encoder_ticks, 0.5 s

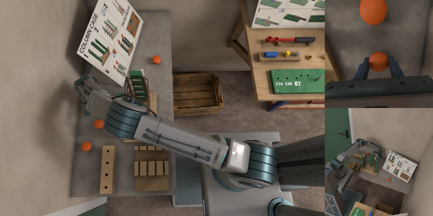R joints 16 73 -26 68 36 46 40, 604 -321 31, 0 0 -100, 100 -3 0, 42. Torso joints 606. Base. Camera 330 33 1028, -2 -31 -95, -100 3 2
2235,2880,1748,2825,2460,2576,2506,42,606,0,0,2048

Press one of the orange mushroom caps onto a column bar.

2204,2748,1700,2901,2440,2646,2497,32,606,0,0,2048
